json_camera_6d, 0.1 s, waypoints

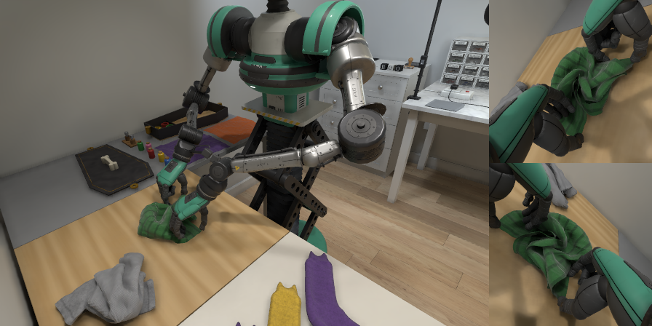R -225 123 923, 4 87 50, -69 38 -62, 23, tips 15 20 124, 15 73 125, 6 43 74, -10 40 66, -22 39 60. L -150 185 808, 4 86 50, 99 -9 8, 38, tips 16 -20 124, 21 -73 125, 4 -73 125, -12 -74 122, -28 -76 109. Base. Camera 1330, -5 -87 -50
{"right": {"position": [-0.225, 0.123, 0.923], "rotation": [0.727, 0.315, -0.610, -0.686, 0.384, -0.618], "gripper": 0.023, "thumb": [0.015, 0.020, 0.124], "index": [0.015, 0.073, 0.125], "middle": [0.006, 0.043, 0.074], "ring": [-0.010, 0.040, 0.066], "little": [-0.022, 0.039, 0.060]}, "left": {"position": [-0.150, 0.185, 0.808], "rotation": [-0.112, -0.493, 0.863, 0.993, -0.094, 0.076], "gripper": 0.038, "thumb": [0.016, -0.020, 0.124], "index": [0.021, -0.073, 0.125], "middle": [0.004, -0.073, 0.125], "ring": [-0.012, -0.074, 0.122], "little": [-0.028, -0.076, 0.109]}, "base": [0.000, 0.000, 0.000]}

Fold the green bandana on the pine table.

{"right": {"position": [-0.226, 0.124, 0.924], "rotation": [0.716, 0.321, -0.620, -0.697, 0.380, -0.608], "gripper": 0.016, "thumb": [0.015, 0.028, 0.123], "index": [0.016, 0.065, 0.124], "middle": [0.006, 0.043, 0.074], "ring": [-0.010, 0.040, 0.065], "little": [-0.021, 0.038, 0.060]}, "left": {"position": [-0.150, 0.187, 0.809], "rotation": [-0.113, -0.493, 0.862, 0.992, -0.098, 0.074], "gripper": 0.036, "thumb": [0.015, -0.024, 0.124], "index": [0.021, -0.072, 0.125], "middle": [0.004, -0.073, 0.126], "ring": [-0.012, -0.069, 0.122], "little": [-0.028, -0.071, 0.109]}, "base": [0.000, 0.000, 0.000]}
